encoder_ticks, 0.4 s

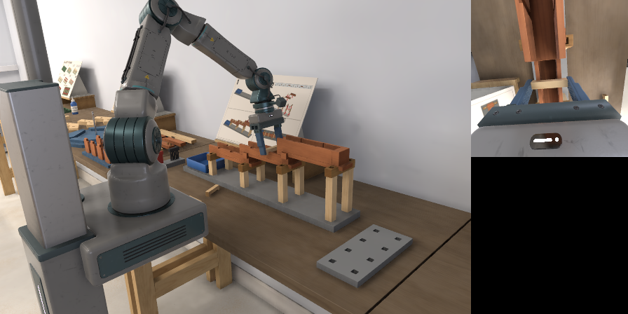R joints -44 39 -50 109 23 46 75, 535 4 169, 0 -21 -98, -100 1 0, 69. Torso joints 576. Base. Camera -329 -837 548, 61 73 -32, 75 -66 -5
1551,2488,1482,3290,2307,2572,2903,69,576,0,0,2048

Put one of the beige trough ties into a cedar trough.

1551,2487,1482,3290,2307,2572,2904,80,576,0,0,2048
